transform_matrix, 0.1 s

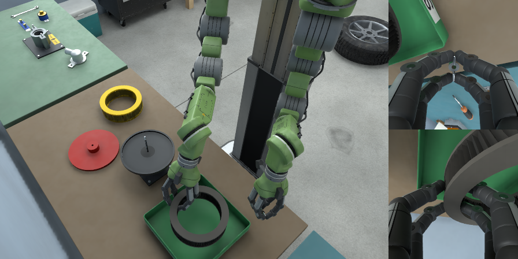R 590 194 106, 39 15 -91, -35 94 0, 17, tips 18 -17 146, 18 16 146, -18 16 146, -18 -16 146. L 414 386 111, 26 14 -96, -88 43 -17, 0, tips 19 8 145, 18 -5 145, -18 -6 145, -18 7 146. Base. Camera 828 555 983, -41 -49 -77, -77 64 0
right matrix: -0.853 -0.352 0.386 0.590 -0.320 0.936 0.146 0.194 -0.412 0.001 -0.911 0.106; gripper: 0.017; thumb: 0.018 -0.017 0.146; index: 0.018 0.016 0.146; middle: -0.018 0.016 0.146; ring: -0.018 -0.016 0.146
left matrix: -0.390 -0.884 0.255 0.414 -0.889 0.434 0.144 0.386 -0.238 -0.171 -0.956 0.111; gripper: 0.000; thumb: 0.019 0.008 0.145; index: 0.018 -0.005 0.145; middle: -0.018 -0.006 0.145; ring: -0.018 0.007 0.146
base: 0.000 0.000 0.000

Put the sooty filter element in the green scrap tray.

right matrix: -0.856 -0.351 0.379 0.591 -0.313 0.936 0.161 0.193 -0.412 0.019 -0.911 0.083; gripper: 0.002; thumb: 0.018 -0.003 0.140; index: 0.018 -0.006 0.136; middle: -0.018 -0.007 0.136; ring: -0.018 0.006 0.137
left matrix: -0.390 -0.885 0.255 0.415 -0.889 0.434 0.144 0.387 -0.238 -0.171 -0.956 0.111; thumb: 0.019 -0.015 0.131; index: 0.018 0.025 0.125; middle: -0.018 0.028 0.122; ring: -0.018 -0.026 0.124
